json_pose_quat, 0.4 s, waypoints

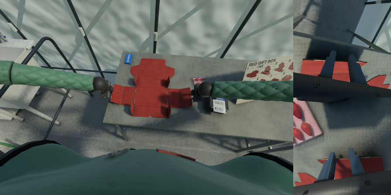R 607 -298 51, 35 0 -94, -93 7 -35, 28. L 608 292 51, 35 0 -94, 93 6 35, 27. Base. Head 3 60. Camera 130 4 831, 50 3 -87, 6 -100 0
{"right": {"position": [0.607, -0.298, 0.051], "rotation": [0.131, -0.670, 0.721, -0.120], "gripper": 0.028}, "left": {"position": [0.608, 0.292, 0.051], "rotation": [0.131, 0.673, 0.718, 0.122], "gripper": 0.027}, "base": [0.000, 0.000, 0.000], "head": [0.056, 1.042]}

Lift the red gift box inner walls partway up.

{"right": {"position": [0.607, -0.247, 0.115], "rotation": [0.176, -0.655, 0.723, -0.131]}, "left": {"position": [0.608, 0.241, 0.115], "rotation": [0.178, 0.658, 0.720, 0.131], "gripper": 0.028}, "head": [0.054, 1.041]}
